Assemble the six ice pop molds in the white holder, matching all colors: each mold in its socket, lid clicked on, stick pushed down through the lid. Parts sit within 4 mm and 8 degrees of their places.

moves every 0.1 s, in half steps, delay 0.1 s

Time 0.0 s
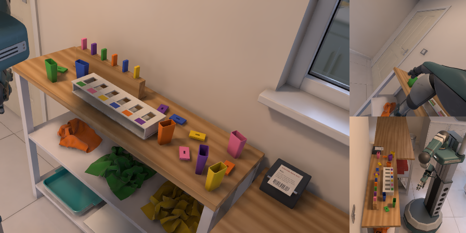C536 R385659475486588545485453587096t515488623i521606624m504606625e387563488

hold
Rm500498500
Ri498500500m500481499
Ri496500500m500456485
Ri495500500m501445462
Rm502459456
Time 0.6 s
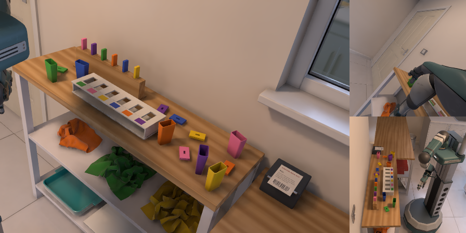C536 R385659475486588545485453587081t515488623i518606624m504562610e387563488

Ri498500500
Rm501496487
Rm501499493
Rm500500495
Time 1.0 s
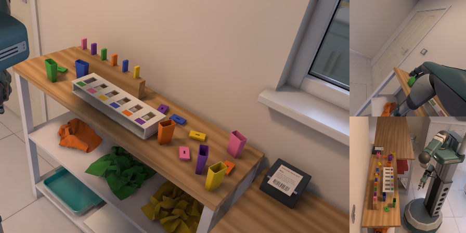C536 R385659475486588545485453587072t515488623i516605624m506544578e387563488

R501482502
R499456502498500501500
R499440504
R501458502
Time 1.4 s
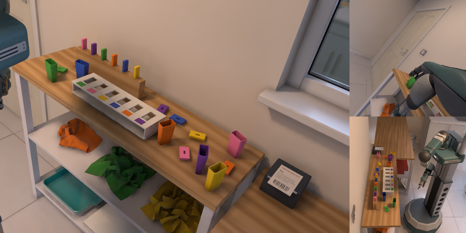C536 R385652475486588545486454587072t515488623i516605624m506544574e387556489

hold
R500498500
hold
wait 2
B501500495
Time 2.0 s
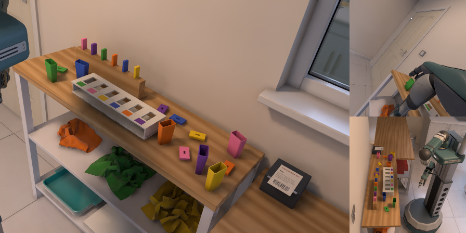C536 R385649475486588545486454587072t515488623i516605624m506544574e387554489

B503500481
B505500462
B507500446
R504500501 B509499436
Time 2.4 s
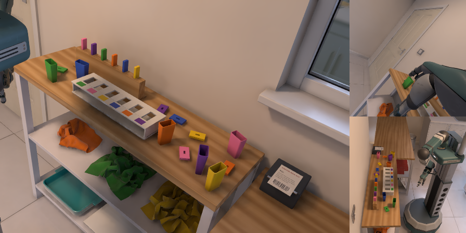C536 R394649478491588546494453588072t515488623i516605624m506544574e397554492

B510499435
R502500499500500500500 B509500441
R500500500 B506500454
B504500470
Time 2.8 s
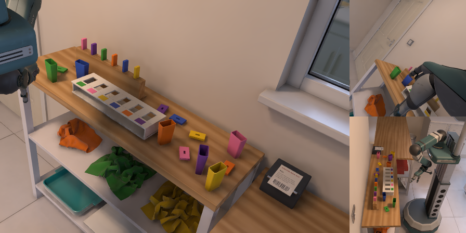C536 R409650481498588547508454588072t515488623i516605624m506544574e415554494

hold
R498500501
hold
hold
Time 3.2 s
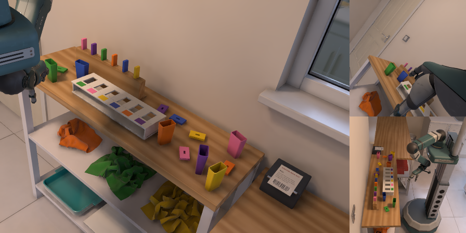C536 R412650481499588547511454588072t515488623i516605624m506544574e417554494

hold
R495504526496494495500t500502501i500498501
R489508555494488487500t500512501i499489501
R482510585490480480500i499489501
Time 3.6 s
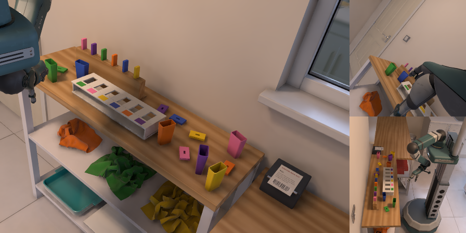C536 R412650484500589546507455589070t515489623i516604624m506544574e416549494

R477512599486474473500t500512501i500488501
R476512607484470467500t500507499i500495500
R476512607483468463500t500500499i500498500
R476512607480466462500t500503500i500491500m500500499
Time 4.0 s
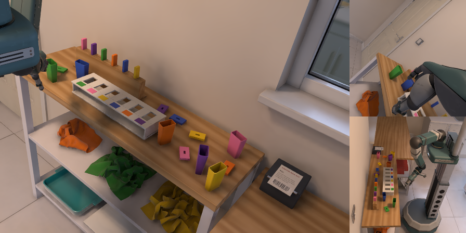C536 R407653505511592538481464592050t515503625i515591626m506544574e409531493

R476514607480466462500t500502500i500499500m501500500
R476514607483466463500t500508500i500494500m500500499
R475514606483466465500t500501500i500503500m500500501
R477514599486472473500
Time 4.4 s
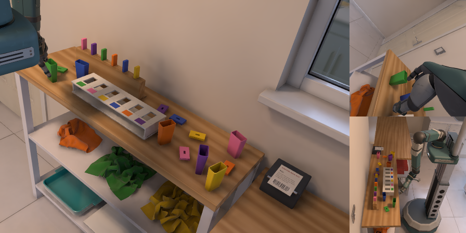C536 R403656527528591531452485586043t515507625i515586626m506544574e405523491

R480514587489476478500
R485510567493484485500
R487506548495490491500
R492502523m500500499
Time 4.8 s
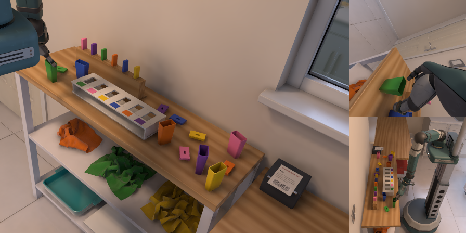C536 R400659545537588530438500578046t515505625i515589626m506544575e403524492

R496500507
hold
hold
R501514502t500503500i500496500
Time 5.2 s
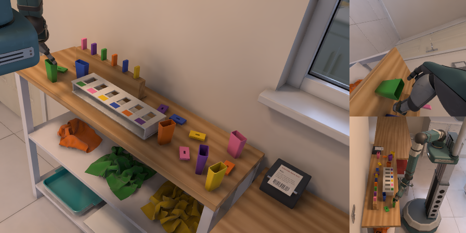C536 R399659546537588530437500578046t515505625i515589626m506544574e403525492

R500524506
R501528504i500496500
R501524502t500503500i500496500
Ri500496500
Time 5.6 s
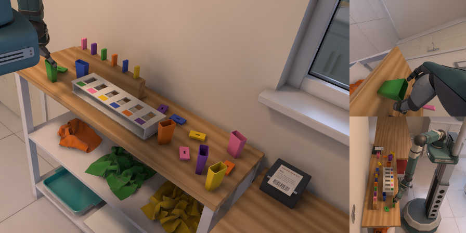C536 R400665547537588530438500578040t516508625i515583626m506544574e403530493

R500504500t500503500i500496500
Ri500495500
Rt500502500i500495500
Rt500503500i500495500
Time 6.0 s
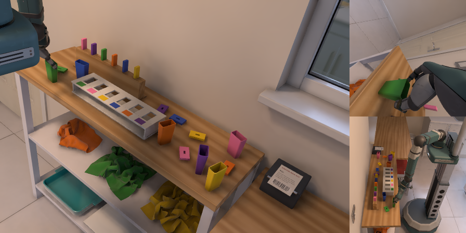C536 R400665547537588530438500578036t515511625i515578626m506544574e403530493

Ri500494500
Rt500501500i500497500
Rt500505499i501494499m500500498
R500500500499502502500m500500497
R501500502491516513500t500507499i500493499m500500497
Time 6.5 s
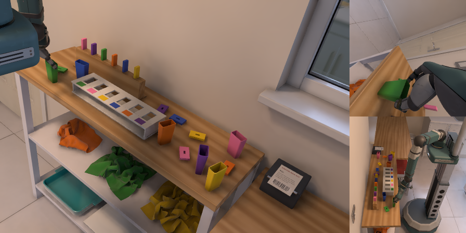C536 R399665547537589528439500579034t515511624i515576625m506544572e403530493

R504500505484530524500t500507500i500494499m500500497
R504500507481542533500m500500497
R506500507482548537500m500500497
R507500504484552538500
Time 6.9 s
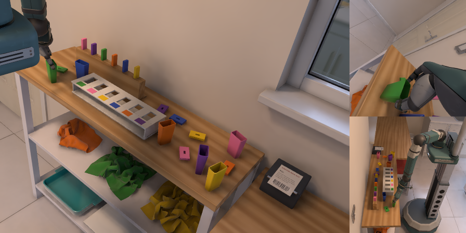C536 R400665547522597510462500592034t514511624i515576625m506544568e405528493

R507500502489554539500t502507500m500500497
R507502502493556540500
R508502500497556539500
R508502498501554539500
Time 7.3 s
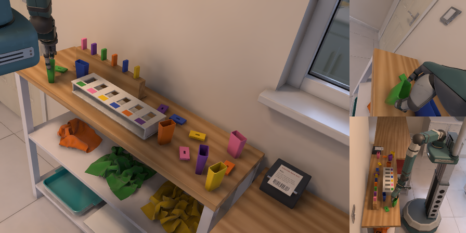C536 R400665547496600500500500600034t515511625i515576625m506544566e407528493

R508504498506554540500
R507504496510552539500
R507504496514550540500
R507506494515544537500
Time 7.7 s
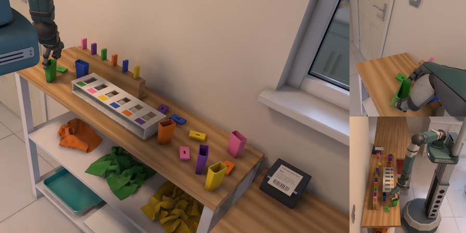C536 R400665547469594513538500593033t516511625i515576625m506544566e409531493

R505504494516534531500
R503500497510520518500
R504496499504508507500
R510476497
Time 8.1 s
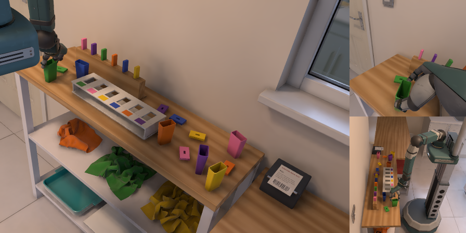C536 R401665547459588525552500585033t516511625i515576625m506544566e410534494

R520454492499502498500
R547444484499506496500
R572446474496510495500
R587452470494512493500
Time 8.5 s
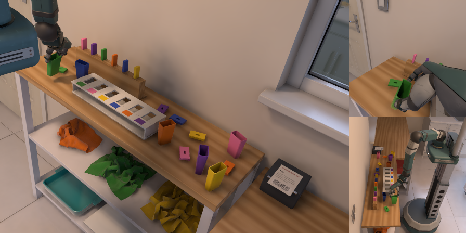C536 R410655544462589526556500583033t516511625i515576625m506544566e416523492

R593460468493512492500t499506500
R595468467493512492500
R595472467494514493500
R593482468496514493500
